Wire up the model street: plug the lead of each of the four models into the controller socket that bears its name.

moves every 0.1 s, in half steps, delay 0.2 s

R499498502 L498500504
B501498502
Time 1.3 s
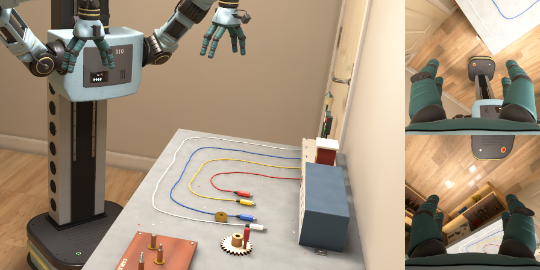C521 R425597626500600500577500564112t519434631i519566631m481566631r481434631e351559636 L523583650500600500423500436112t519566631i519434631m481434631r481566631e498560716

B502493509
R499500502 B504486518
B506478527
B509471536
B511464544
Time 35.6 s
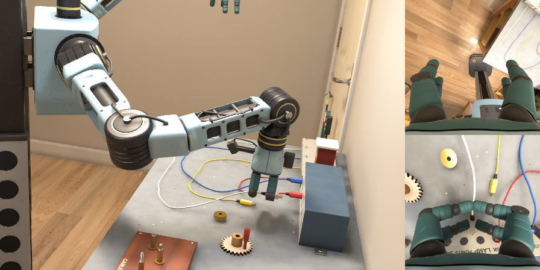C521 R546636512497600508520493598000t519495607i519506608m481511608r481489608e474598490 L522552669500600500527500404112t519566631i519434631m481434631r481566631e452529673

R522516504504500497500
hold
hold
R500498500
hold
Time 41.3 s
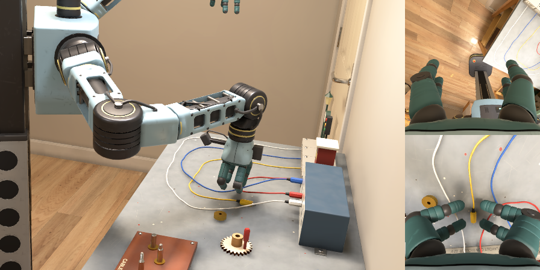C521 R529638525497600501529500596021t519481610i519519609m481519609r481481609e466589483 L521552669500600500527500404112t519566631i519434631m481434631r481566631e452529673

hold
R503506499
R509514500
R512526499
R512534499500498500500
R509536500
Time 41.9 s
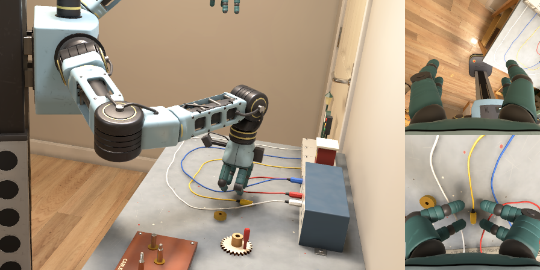C521 R530640525497600501529500596021t519481610i519519609m481519609r481481609e467591484 L521552669500600500527500404112t519566631i519434631m481434631r481566631e452529673

R504532500
R500528500
R497522501
R497514501
hold
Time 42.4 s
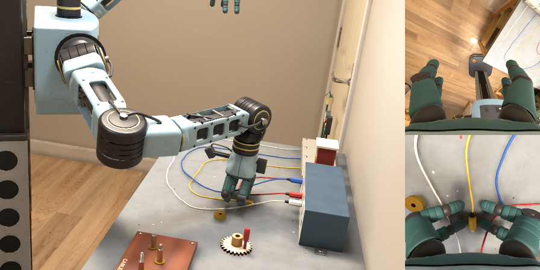C521 R532646525496600501528500596021t519481610i519519609m481519609r481481609e468595486 L521552669500600500527500404112t519566631i519434631m481434631r481566631e452529673

hold
Rt500505500i500495500m500495501r500504501
hold
Rt500505500i500495500r500504501
Rt500505500i500495500m500496501r500504501
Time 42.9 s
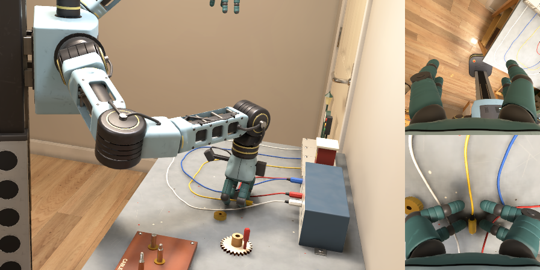C521 R532648525497600501528500596018t519483609i519517609m481517609r481483608e467595486 L521552669500600500527500404112t519566631i519434631m481434631r481566631e452529673

Rt500505500i500495500m500496501r500504501
Rt500505500i500495500m500496501r500504501
Rt500505500i500495500m500501501r500499501
Rt500505500i500495500
Rt500505500i500495500
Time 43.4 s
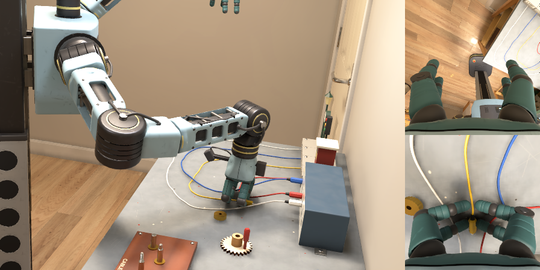C521 R532648525497600501528500596004t519490609i519511609m481513609r481487609e467595486 L521552669500600500527500404112t519566631i519434631m481434631r481566631e452529673

Rt500505500i500495500
Rt500506499i500494499
hold
Rt500504497i500494496m500495498r500505498
Rt500509491i500486488m500487491r500513491
Rt500513487i500480481m500481484r500519484
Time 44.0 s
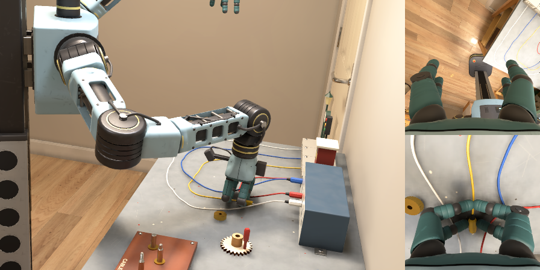C521 R532647525497600501528500596000t519495611i519507611m481514609r481486609e468595486 L521552669500600500527500404112t519566631i519434631m481434631r481566631e452529673

Rt500514486i500479479m500481483r500519483
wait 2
R497494501
R498484499
R498462495498498499500
R500442487
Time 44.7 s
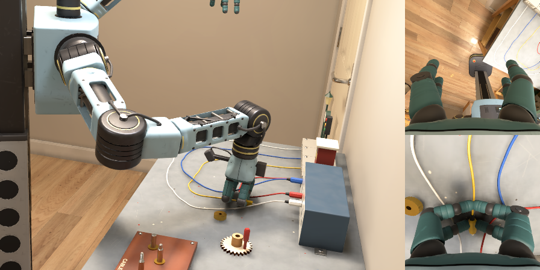C521 R532647525497600501528500596000t519496609i519507609m481511608r481489608e468595486 L521552669500600500527500404112t519566631i519434631m481434631r481566631e452529673

R505426465500496500500
R513420440500494500500
R523434412500494500500
R531456391500494500500
R539486383500494500500
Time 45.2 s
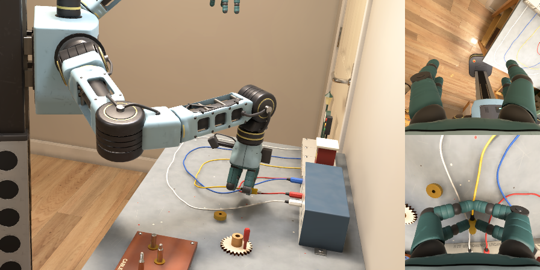C521 R534636519497600501526500597000t519496609i519507609m481511608r481489608e467591484 L521552669500600500527500404112t519566631i519434631m481434631r481566631e452529673

R541510389500494500500
R542526409498494499500
R540534433498494499500
R537532458496494498500
R531526477
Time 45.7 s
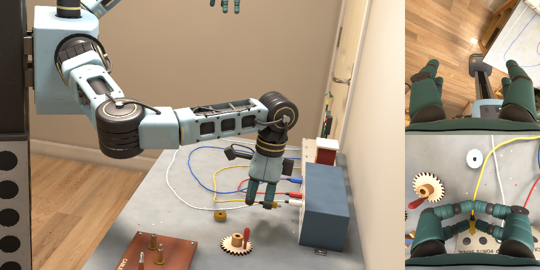C521 R543636496496600502522499598000t519496609i519507609m481511608r481489608e469590485 L521552669500600500527500404112t519566631i519434631m481434631r481566631e452529673

R519516491
R510508498498498499500
hold
hold
R497500501498500499500
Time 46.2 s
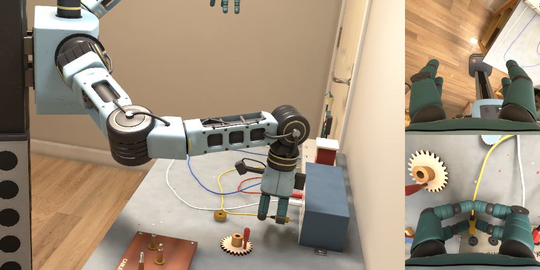C521 R547639493497600501520500598000t519496609i519507609m481511608r481489608e472594488 L521552669500600500527500404112t519566631i519434631m481434631r481566631e451529673

hold
hold
hold
R506498501
R515496500
R521496499500498500500
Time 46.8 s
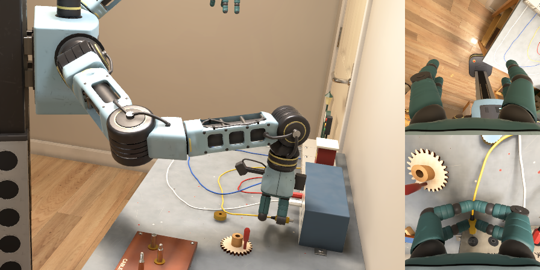C521 R547639493497600500519500598000t519496609i519507609m481511608r481489608e473594488 L521552669500600500527500404112t519566631i519434631m481434631r481566631e451529673

R521496499
R519496498
R516498499
R514498498
R514498498
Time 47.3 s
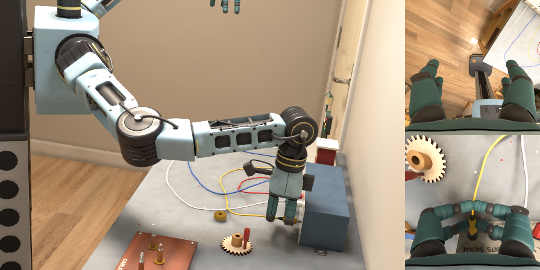C521 R551639493496600501519500598000t519496609i519507609m481511608r481489608e477596491 L521552669500600500527500404112t519566631i519434631m481434631r481566631e451529673

R519498498
R519500498
R518500500
hold
hold
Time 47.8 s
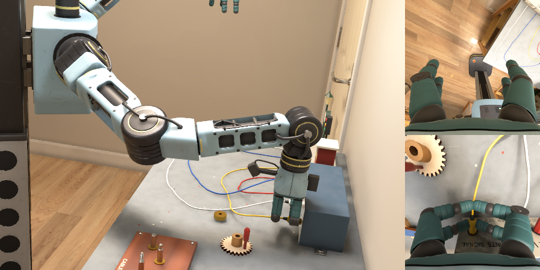C521 R554639492497600500519500598000t519496609i519507609m481511608r481489608e480596494 L521552669500600500527500404112t519566631i519434631m481434631r481566631e452529673

hold
hold
R500500500
R493500501
R492500503
hold
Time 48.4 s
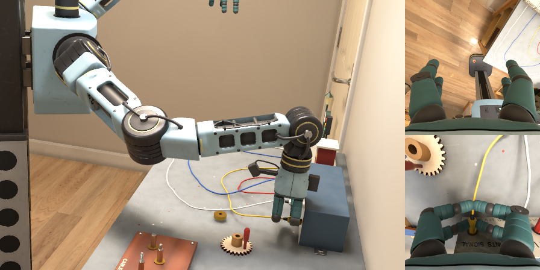C521 R554639492497600500519500598000t519496609i519507609m481511608r481489608e480596495 L521552669500600500527500404112t519566631i519434631m481434631r481566631e452529673

hold
hold
hold
Rt500513487i500480480r500518484
R499498502t500508491i500486486m500487489r500513489
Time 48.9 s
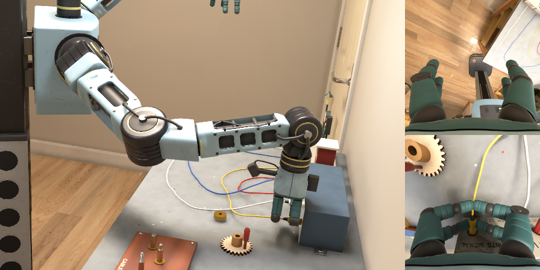C521 R553639492497600500519500598000t519496609i519507609m481511608r481489608e479596493 L521552669500600500527500404112t519566631i519434631m481434631r481566631e452529673

Rt500496497i500499495m500497497r500503497
Rt500489500i500509500m500505501r500495501
Rt500487500i500512500m500507501r500494501
Ri500511502m500507501r500494501
Rt500495501i500506501m500504501
Rm500501500r500499500
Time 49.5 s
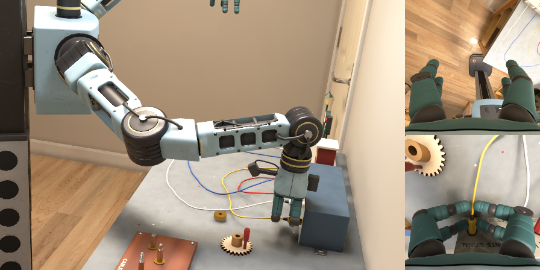C521 R553639492497600500519500598013t519485609i519514608m481516609r481484609e479596494 L521552669500600500527500404112t519566631i519434631m481434631r481566631e451529673

R495492502t500495500i500505500m500505500r500495500
R492480503i500505500r500496500
R483462503t500496500m500504500
R471442506
R454426509
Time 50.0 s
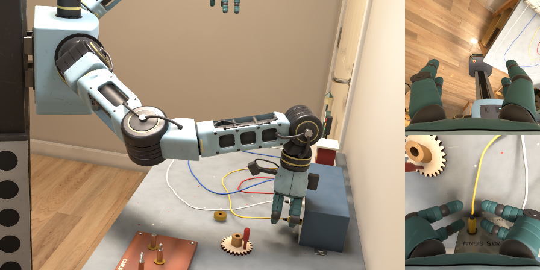C521 R553637492497600500519500598028t519478609i519522609m481522609r481478609e479595493 L521552669500600500527500404112t519566631i519434631m481434631r481566631e451529673

R435416512e453448454
R416412514
R402414516
R401422518
R409436520
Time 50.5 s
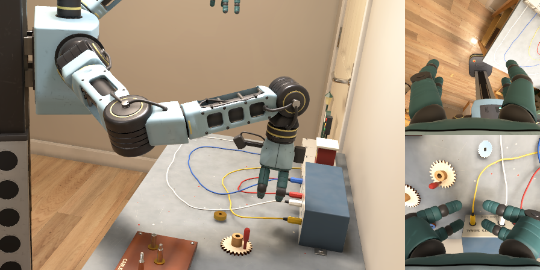C521 R541622494498600500519501598029t519477609i519522609m481522609r481478609e468584484 L521552669500600500527500404112t519566631i519434631m481434631r481566631e452529673

R425450518
R444466516
R463478509
R478488505
hold
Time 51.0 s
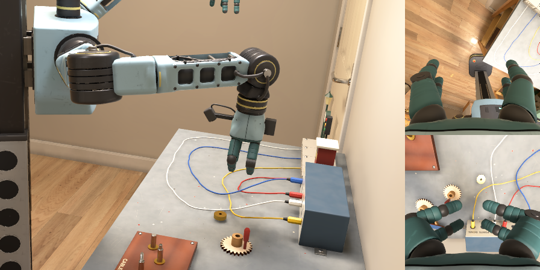C521 R528612497497600500518501598029t519477609i519522609m481522609r481478609e455563480 L521552670500600500527500404112t519566631i519434631m481434631r481566631e452529673

hold
hold
hold
hold
hold
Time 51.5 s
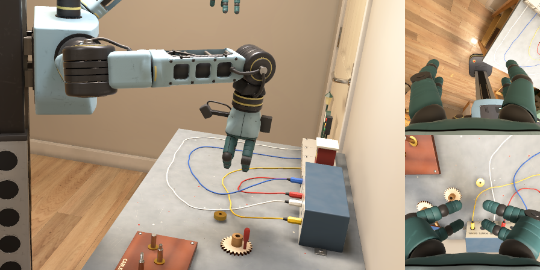C521 R526612497497600500519500598029t519477609i519522609m481522609r481478609e454562480 L521552669500600500527500404112t519566631i519434631m481434631r481566631e452529673

hold
hold
hold
hold
hold
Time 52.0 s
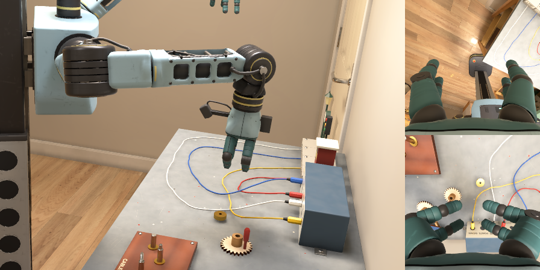C521 R526612497497600500519500598029t519477609i519522609m481522609r481478609e454562480 L521552669500600500527500404112t519566631i519434631m481434631r481566631e452529673

done
